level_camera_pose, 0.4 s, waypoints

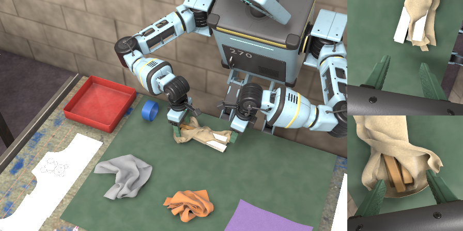R -8 1275 1048, 9 100 -3, -45 1 -89, 69. L 182 1202 953, -15 99 8, 44 -1 90, 51. Base. Camera 2158, -3 75 66, 100 3 0
R498819512509600497455501411069 L546800488485599508544499590051 B500500500

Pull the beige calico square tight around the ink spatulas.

R499814513509600496455501411055
